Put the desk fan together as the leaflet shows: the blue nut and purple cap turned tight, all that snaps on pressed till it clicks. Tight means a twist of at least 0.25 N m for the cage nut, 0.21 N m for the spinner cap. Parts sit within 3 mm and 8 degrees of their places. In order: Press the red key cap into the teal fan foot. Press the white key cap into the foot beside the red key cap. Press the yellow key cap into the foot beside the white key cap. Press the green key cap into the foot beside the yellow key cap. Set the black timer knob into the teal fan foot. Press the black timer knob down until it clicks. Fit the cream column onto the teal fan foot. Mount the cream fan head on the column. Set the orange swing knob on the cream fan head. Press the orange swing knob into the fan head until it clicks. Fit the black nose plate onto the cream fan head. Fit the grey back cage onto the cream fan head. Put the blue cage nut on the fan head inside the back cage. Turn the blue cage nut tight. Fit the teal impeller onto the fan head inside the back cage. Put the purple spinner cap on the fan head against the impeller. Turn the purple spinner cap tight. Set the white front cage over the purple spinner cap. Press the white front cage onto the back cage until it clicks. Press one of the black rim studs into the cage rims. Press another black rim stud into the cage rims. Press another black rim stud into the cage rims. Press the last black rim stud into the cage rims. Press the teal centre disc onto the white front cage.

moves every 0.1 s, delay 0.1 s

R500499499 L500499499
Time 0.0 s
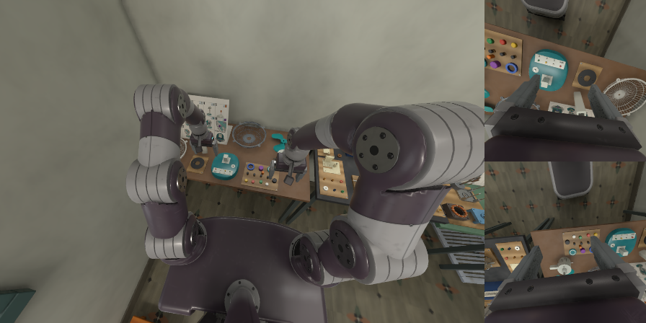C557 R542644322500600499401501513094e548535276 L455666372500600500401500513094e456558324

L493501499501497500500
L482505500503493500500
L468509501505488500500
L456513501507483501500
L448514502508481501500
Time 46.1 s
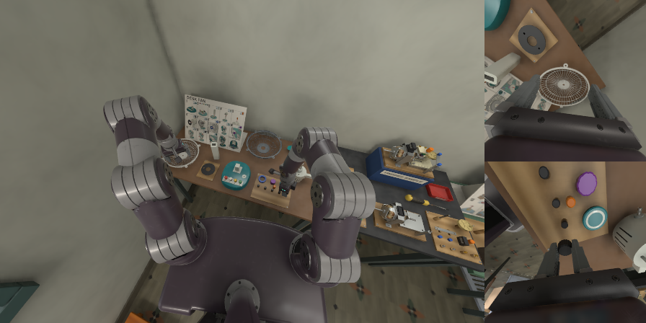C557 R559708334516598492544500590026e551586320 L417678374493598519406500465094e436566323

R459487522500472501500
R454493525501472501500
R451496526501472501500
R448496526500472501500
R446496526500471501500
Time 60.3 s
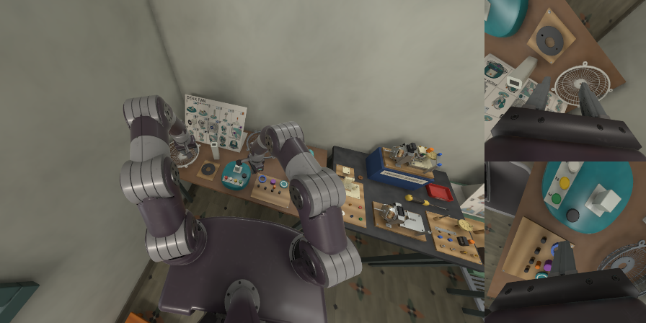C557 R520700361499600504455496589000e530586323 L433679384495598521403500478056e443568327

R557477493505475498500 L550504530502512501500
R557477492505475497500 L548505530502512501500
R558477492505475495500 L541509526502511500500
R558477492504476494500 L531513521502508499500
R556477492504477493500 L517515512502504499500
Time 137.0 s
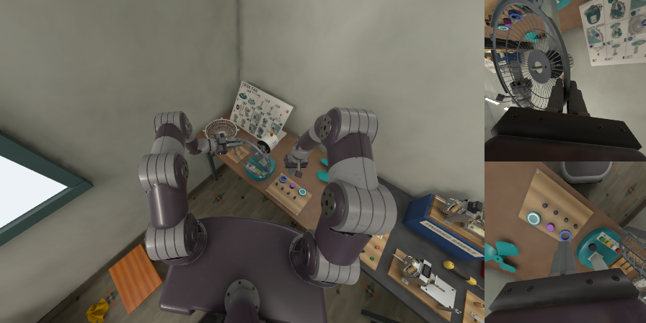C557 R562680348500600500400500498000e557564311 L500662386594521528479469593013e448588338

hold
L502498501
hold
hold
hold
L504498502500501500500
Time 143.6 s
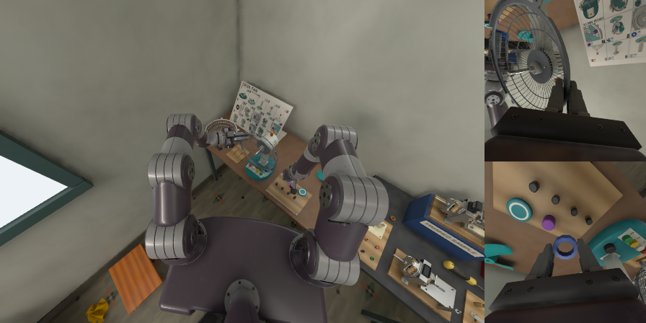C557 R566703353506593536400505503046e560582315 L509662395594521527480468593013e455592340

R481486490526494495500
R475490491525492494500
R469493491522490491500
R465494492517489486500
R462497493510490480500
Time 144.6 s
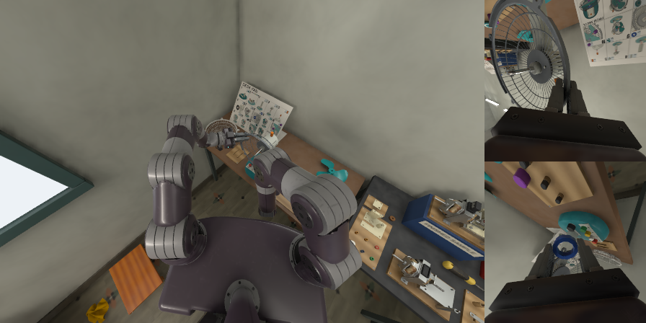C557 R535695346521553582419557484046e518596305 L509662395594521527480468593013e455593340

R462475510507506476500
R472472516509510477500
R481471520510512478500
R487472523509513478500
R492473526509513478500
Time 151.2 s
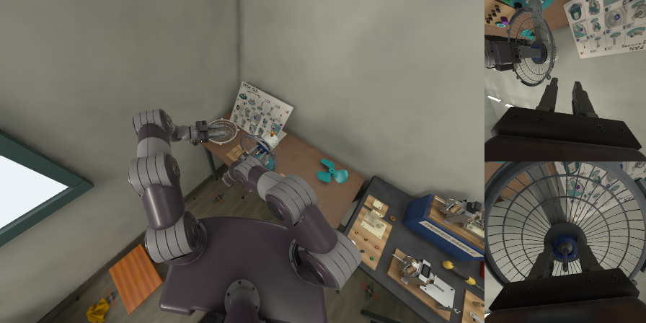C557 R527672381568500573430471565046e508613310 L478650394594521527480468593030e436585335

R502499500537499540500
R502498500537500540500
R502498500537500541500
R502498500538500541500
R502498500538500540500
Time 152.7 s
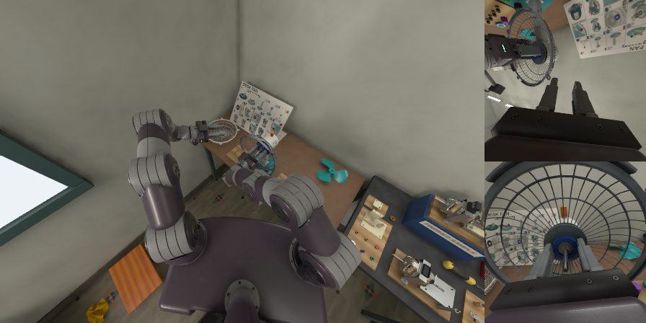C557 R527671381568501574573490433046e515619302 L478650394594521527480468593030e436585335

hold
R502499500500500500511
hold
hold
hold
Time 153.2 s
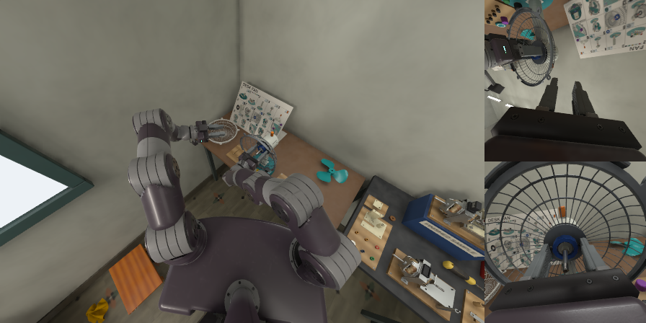C557 R527671381568501574574494433057e515619302 L478650394594521528480468593030e436585335

R500499498498500498500
R500499498491500491500
R500499499483500482500
R501499499474500471500
R501499499467500463500
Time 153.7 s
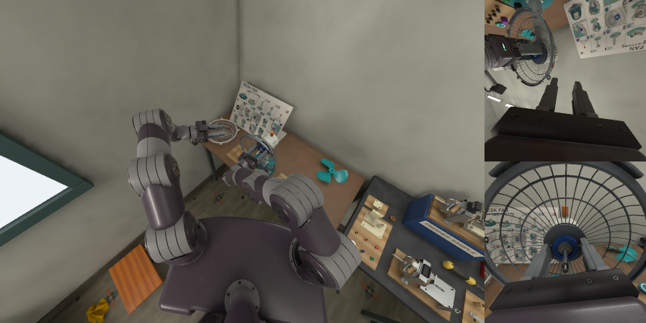C557 R527671381568501574572476434057e514618302 L478650394594521528480468593030e436585335

R500500499463500460500
R500500499463500460500
R501500499463500459500
R501499499462500459500
R501499499462500459500
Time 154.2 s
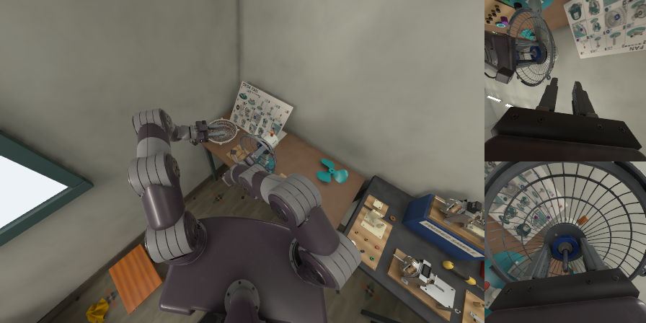C557 R527672381568500573527407475057e511616306 L478650394594521528480468593030e436585335

R501500499463500459500
R501500499463500459500
R501500499463500460500
R501500498462500460500
R501500498462500459500
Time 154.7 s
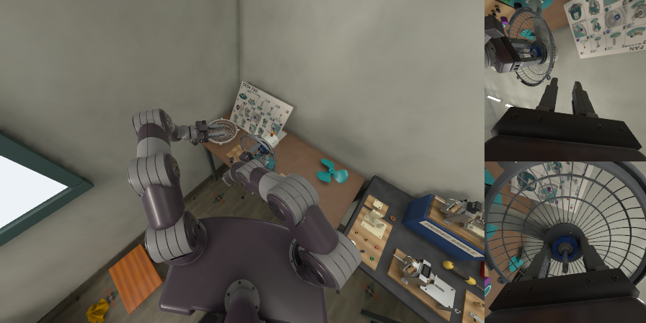C557 R527672381568500573457419540057e509614309 L478650394594521528480468593030e436585335

R501499498463500459500
R502499499463500459500
R502499499463501459500
R501499498463501459500
R501499498463500460500
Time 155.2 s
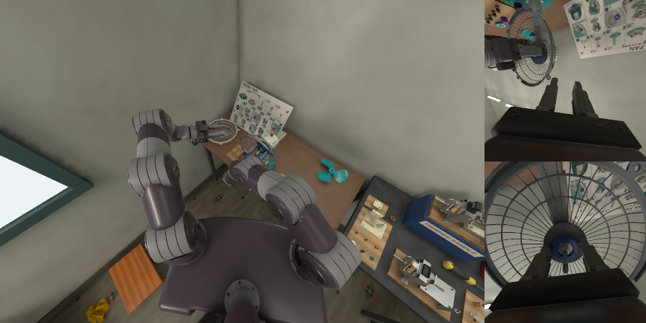C557 R527672381568500574427507568057e507612311 L478650394594521528480468593030e436585335

R501499498462500460500
R501498499462500459500
R501498499463500459500
R502498499463500459500
R501499499463501459500
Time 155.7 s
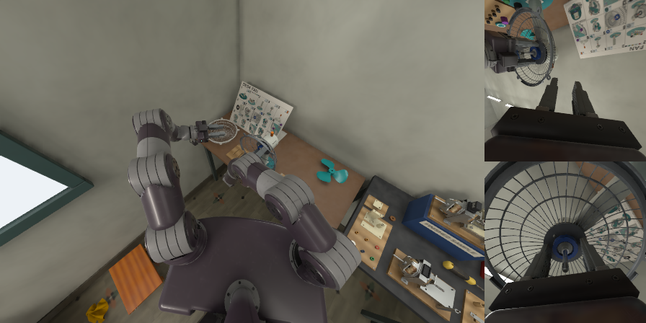C557 R527672381567500574464588532057e506610313 L478650394594521528480468593030e436585335

R501499499463500459500
R501498499464500460500
R501498499469500466500
R500499499477500475500
R500499499487500486500
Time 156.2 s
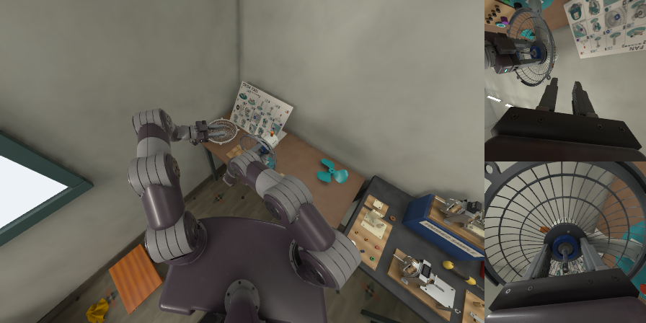C557 R527671381567500574532590471057e505609314 L478650394594521528480468593030e436585335

hold
hold
hold
R501499498500500500483
hold
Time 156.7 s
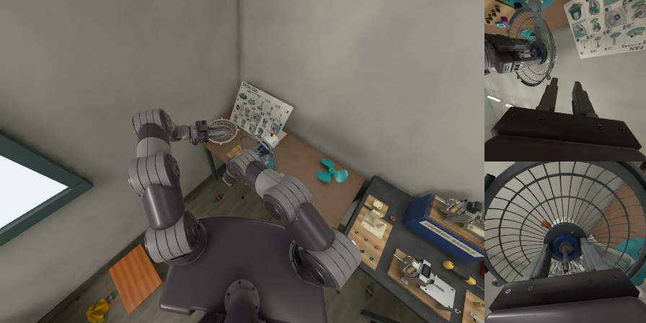C557 R527671381567501574543581460057e505609315 L478650394594521528480468593030e436585335

R501499499
hold
R501499499505500505500
R501499499513500514493
R501499499522500524504
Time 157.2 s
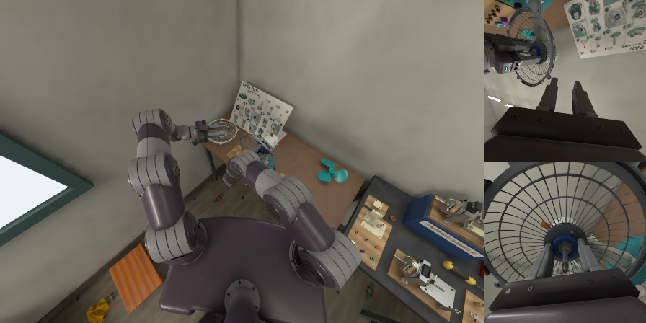C557 R527672381567500574539585464046e505609315 L478650394594521528480468593030e436585335

R501499499531500534500
R501499499536500539500
R501500499537500541500
R501500499537500541500
R501500499537500541500
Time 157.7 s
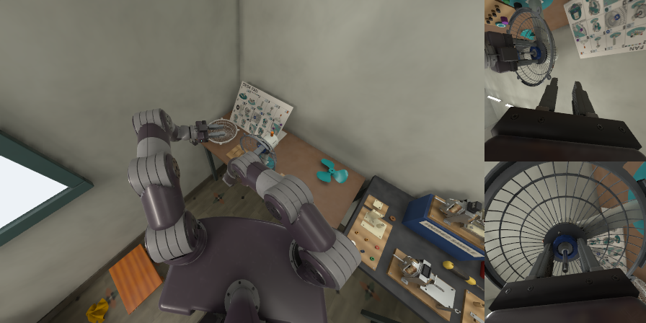C557 R527672381568500574478595521046e505610314 L478650394594521527480468593030e436585335

R501500499537500541500
R501500499537500541500
R501500499537500541500
R501500499537500541500
R501499500538500541500e505505494 Le500501501
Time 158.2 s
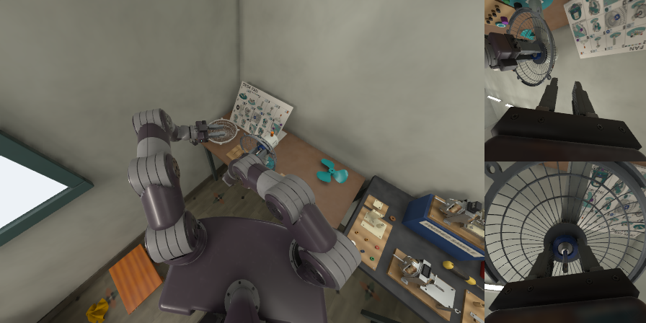C557 R527672381568500573429526566046e507611312 L478650394594521527480468593030e436585335

R501499500538500541500
R501499499538499540500
R501499499538499540500
R501499500537500541500
R500499500537500541500
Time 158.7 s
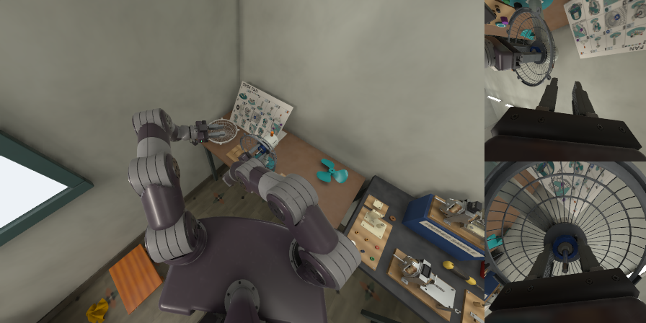C557 R527672381568500573445433550046e509614309 L478650394594521527480468593030e436585335

R501499499538500541500
R501498499538500541500
R501498499538500541500
R501498499538500540500
R501498499538500540500
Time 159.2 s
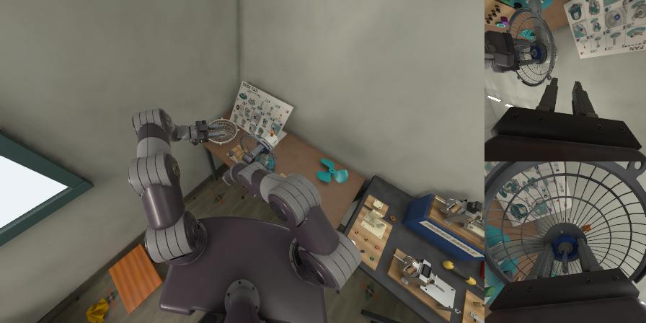C557 R527672381568501573513401489046e511615307 L478650394594521527480468593030e436585335

R501498499538500540500
R501498499538500540500
R502498498538500541500
R502498498534500537500
R501498498527500530500
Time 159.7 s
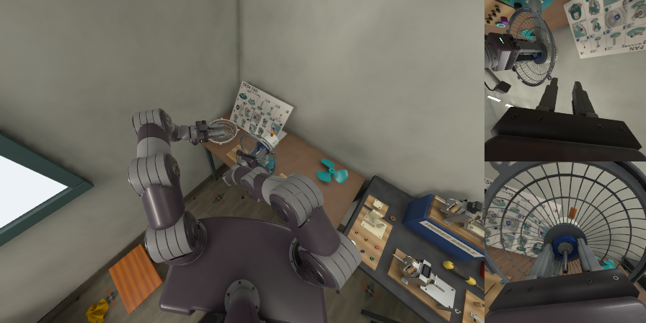C557 R527671381568501574568460438046e513617304 L478650394594521527480468593030e436585335

R501498499518501519500
R501498499509501509500
hold
hold
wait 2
R502498498
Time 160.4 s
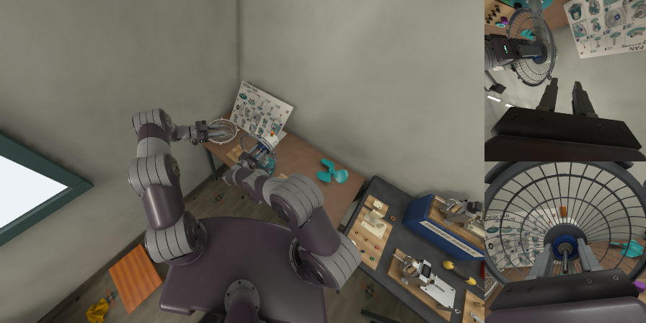C557 R527671381568501573573491433046e514619302 L478650394594521527480468593030e436585335

hold
hold
R502498498500500499510
hold
hold
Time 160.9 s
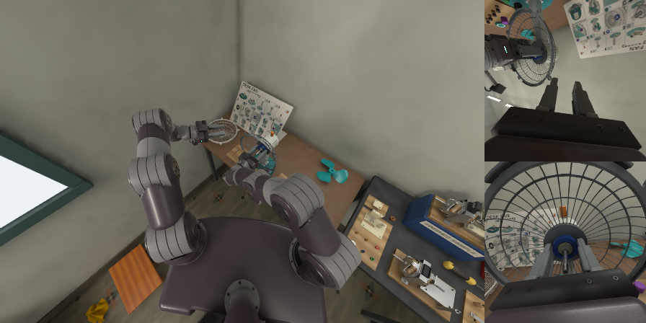C557 R527671381567501574574490433046e515618302 L478650394594521527480468593030e436584335

R501498498501501500500
hold
hold
R501499499499500498500
R501499499492500491500
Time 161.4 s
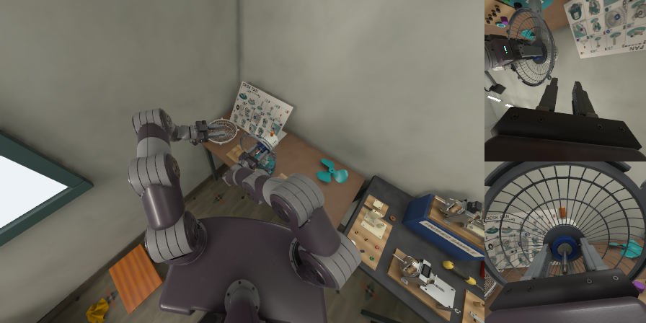C557 R527671381568501573573490432056e514618302 L478650394594521528480468593030e436585335

R501499499483500482500
R500500499473500472500
R500500499467500464500
R500500499464500460500
R501499500463500459500
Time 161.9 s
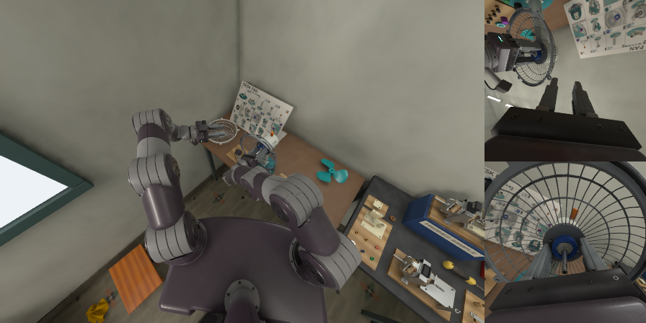C557 R527671381568500573555434449056e513617304 L478650394594521528480468593030e436585335

R501499499462500459500
R501499499462500460500
R501500499463500460500
R501500499463500460500
R501500498463500459500
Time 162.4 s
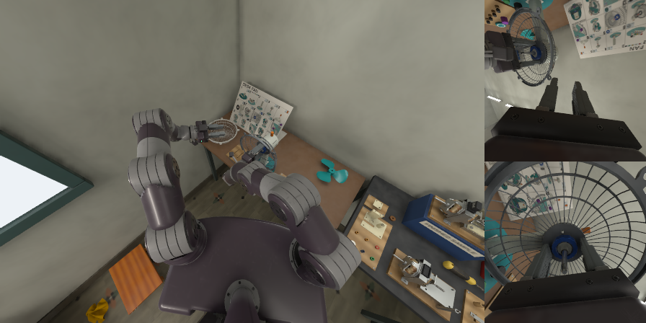C557 R527671381568500573489401510056e510614308 L478650394594521528480468593030e436585335

R501499498462500459500
R501500499462500460500
R501500499463500460500
R502499498463500459500
R502499498463500459500
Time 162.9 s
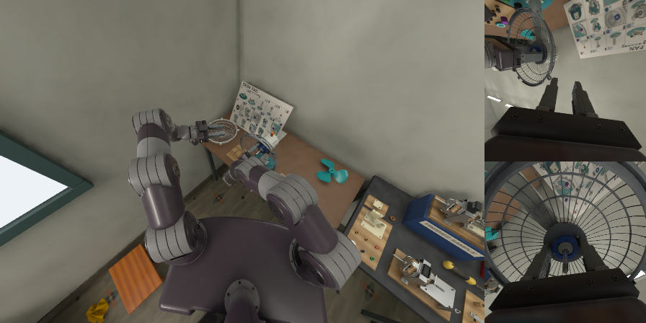C557 R527672381568500573433459562056e508613310 L478650394594521528480468593030e436585335

R501499498463500460500
R501499499463500460500
R501499499463500459500
R502499499463501459500
R501499498463501459500
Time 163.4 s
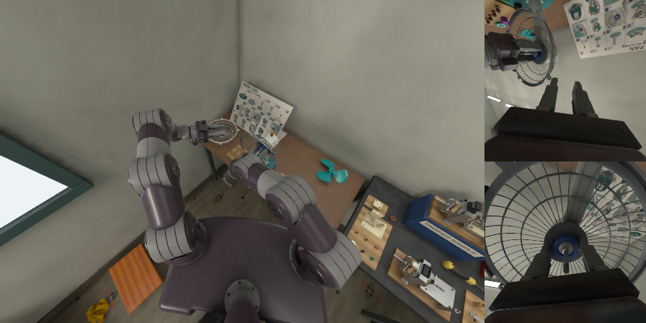C557 R528672381567500574438555556056e507611312 L478650394594521528480468593030e436585335

R501498499463500459500
R501498499462500459500
R501498499462500460500
R501498498463500460500
R501498499464500460500
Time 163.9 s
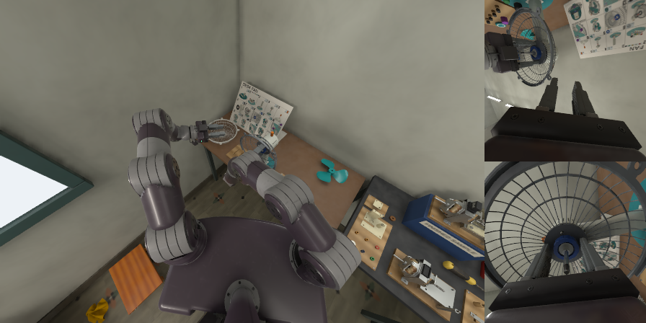C557 R528671381567501574500600499056e506609314 L478650394594521528480468593030e436585335

R500499499470500466500
R500499499477500475500
R501499499488500486500
R501499499496500495500
hold
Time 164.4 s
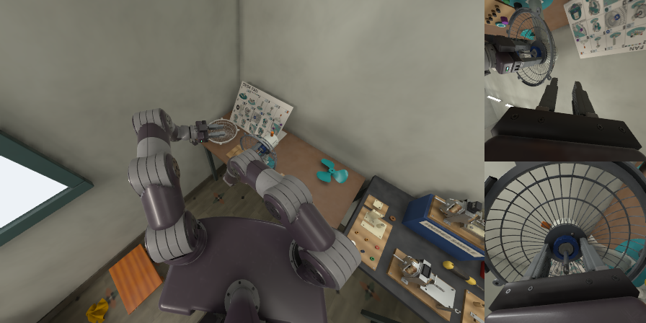C557 R528671381567500574543581460056e505608315 L478650394594521528480468593030e436585335

hold
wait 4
R501499499500500500484
hold
hold
hold
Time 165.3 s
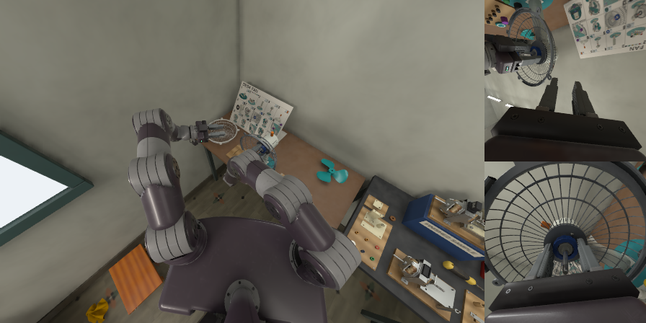C557 R528671381567500574543581460046e505609315 L478650394594521527480468593030e436585335

R501499499505500505493
R501499499512500514504
R501500499522500524500
R501500499531500533500
R501500499535500539500
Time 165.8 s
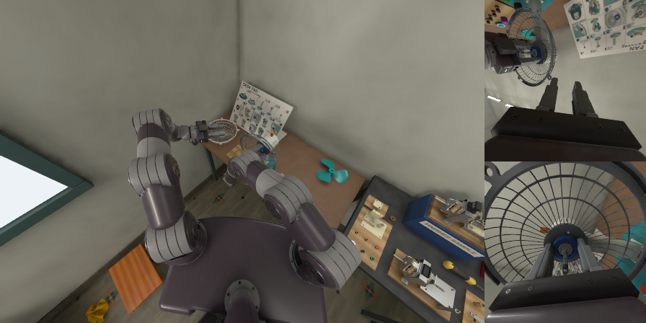C557 R528671381568500574521596481046e505609315 L478650394594521528480468593030e436585335

R501499499537500541500
R501499499537500541500
R501499499537500541500
R501499499538500541500
R500499499538500541500
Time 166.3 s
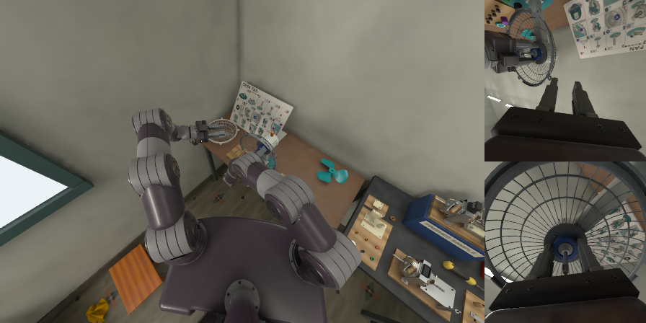C557 R528672381568501574453577543046e506610313 L478650394594521527480468593030e436585335

R500499499538500540500
R500498499538500540500
R501498499538500541500e505505494 Le500500501
R501498499538500541500
R501498499538500540500
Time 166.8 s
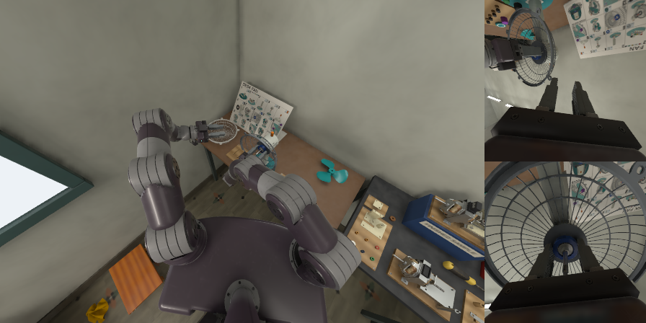C557 R528672381568500573427487567046e508612311 L478650394594521527480468593030e436585335

R501498499538500540500
R501498499538500540500
R501498499538500540500
R501498499537500540500
R501498498538500541500
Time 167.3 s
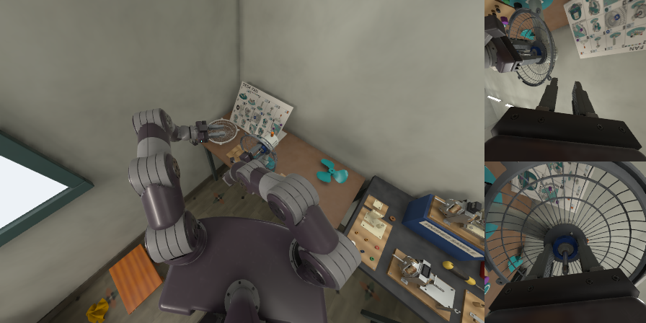C557 R527672381568500573469410530046e510614309 L478650394594521527480468593030e436585335

R501498498538500541500
R502498498538500540500
R502498498537500540500
R502498498537500540500
R502498498538501541500
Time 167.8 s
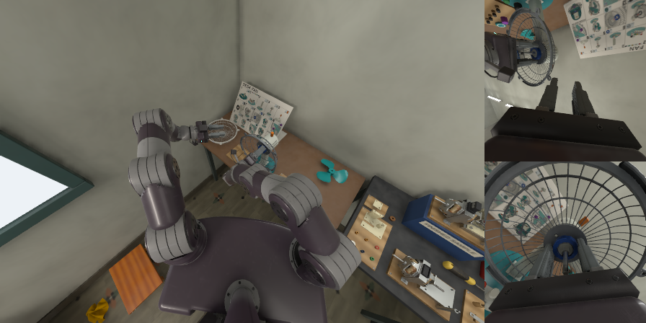C557 R527672381567501574539415466046e512616306 L478650394594521527480468593030e436585335

R502498498538501541500
R502499498534501537500
R502499498528501529500
R502499498518501519500
R502499498508501509500
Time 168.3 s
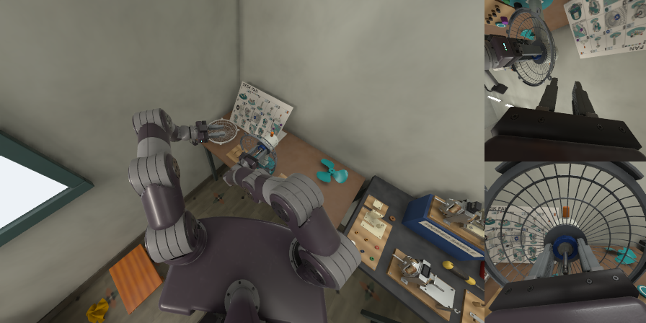C557 R528672381567500574573484433046e514618303 L478650394594521527480468593030e436585336

hold
hold
R501499498500501500510
hold
R501499499500500500500
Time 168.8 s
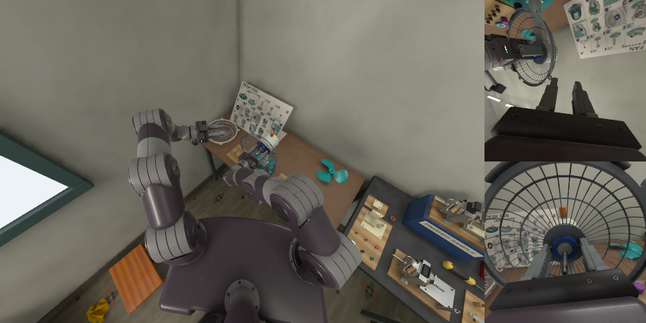C557 R528672381568501573573490433056e515619302 L478650394594521527480468593030e436585335

hold
R501499499499500499500
R500499499492500491500
R500499499483500482500
R501499499473500471500
R501499499467500463500
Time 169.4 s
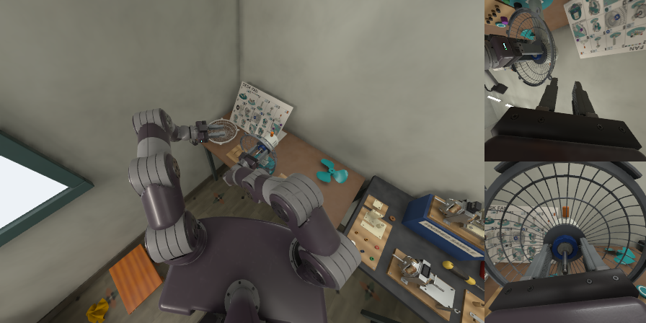C557 R528672381568501573571472435056e514618303 L478650394594521528480468593030e436585336

R501500499464500460500
R500500499463500460500
R500500499462500460500
R501499499463500460500
R501500499463500459500
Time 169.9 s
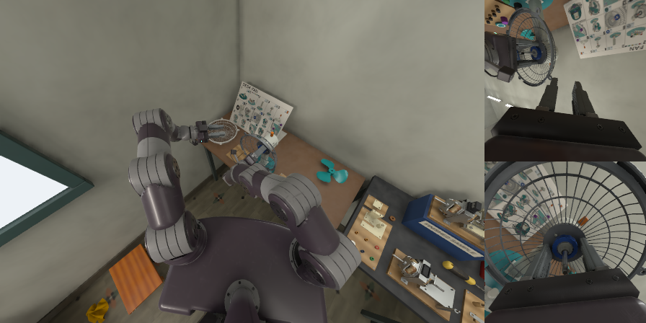C557 R527672381568501573525406478056e511616306 L478650394594521528480468593030e436585336

R501500499463500459500
R501500499462500459500
R501499499463500460500
R501499498463500460500
R501499498463500460500
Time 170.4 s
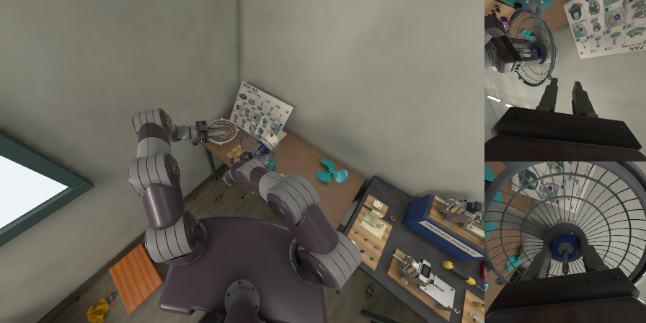C557 R528672381568500573455421542056e509614309 L478650394594521528480468593030e436585336

R502500499463500459500
R502500499463500459500
R501499498463501460500
R501498498463501460500
R501499498463500459500
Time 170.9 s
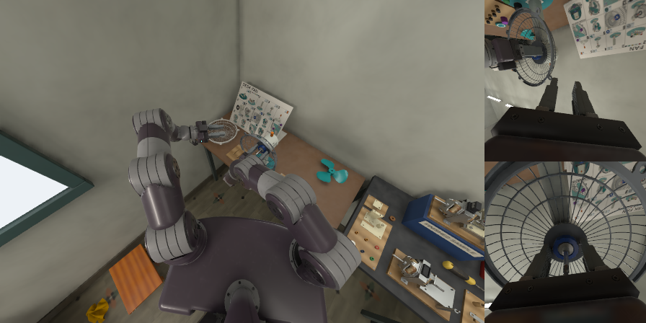C557 R528672381568500573427508568056e507612312 L478650394594521528480468593030e436585335

R501499499462500459500
R501498499463500460500
R502498499463500460500
R501499499463500459500
R501499499463500459500
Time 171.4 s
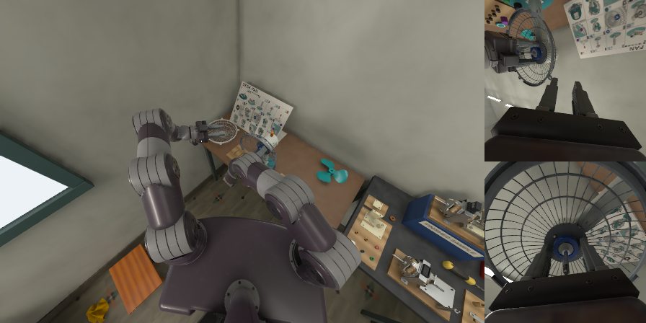C557 R528672381567500574465588531056e506610314 L478650394594521528480468593030e436585335

R501498499463500459500
R501498499464501461500
R501498499470501467500
R500499499477500475500
R501499499487500486500
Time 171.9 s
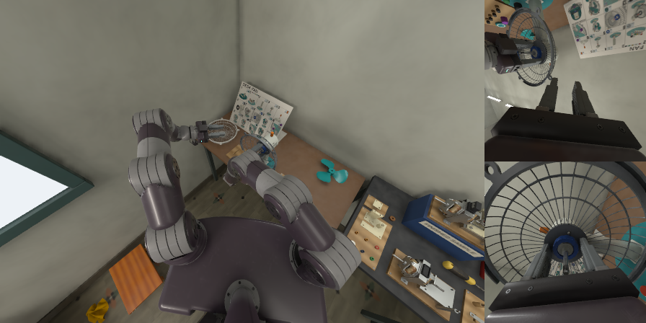C557 R528672381568501573532590470056e505609315 L478650394594521528480468593030e436585335

hold
hold
hold
R500499499500500500484
hold
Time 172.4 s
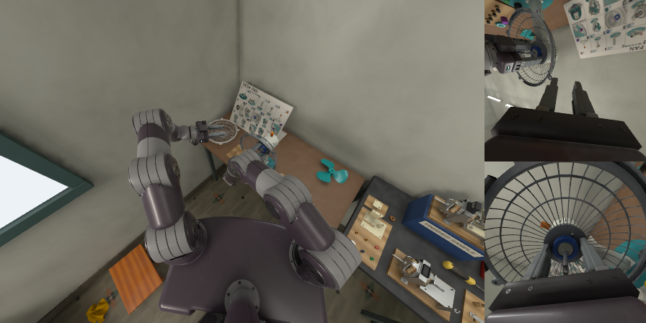C557 R528672381568501573543581460056e505609315 L478650394594521527480468593030e436585335

hold
hold
R501499499505499505493
R501499498513499514504
R501499499523500524500
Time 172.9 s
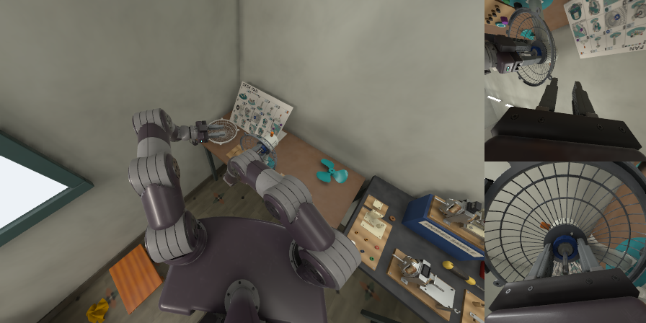C557 R528672381568501574539585464046e505609315 L478650394594521527480468593030e436585336

R501499499531500534500
R501499499536500539500
R501499499538500541500
R500499499538500541500
R500499499539500542500
